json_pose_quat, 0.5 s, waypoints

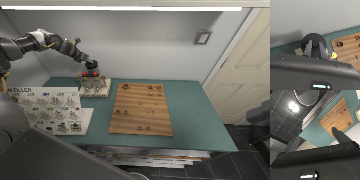R 266 -183 488, 11 16 -98, 20 96 18, 110. L 646 593 239, 63 -10 -77, -15 -99 0, 21. Base. Head 21 46. Camera 125 29 649, 64 25 -72, 36 -93 0
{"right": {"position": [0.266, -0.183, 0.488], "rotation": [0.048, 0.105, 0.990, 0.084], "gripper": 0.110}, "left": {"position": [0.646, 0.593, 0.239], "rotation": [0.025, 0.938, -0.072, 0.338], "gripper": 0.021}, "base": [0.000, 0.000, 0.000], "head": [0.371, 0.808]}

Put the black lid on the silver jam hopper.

{"right": {"position": [0.266, -0.183, 0.487]}, "left": {"position": [0.645, 0.592, 0.223], "gripper": 0.012}, "head": [0.369, 0.807]}
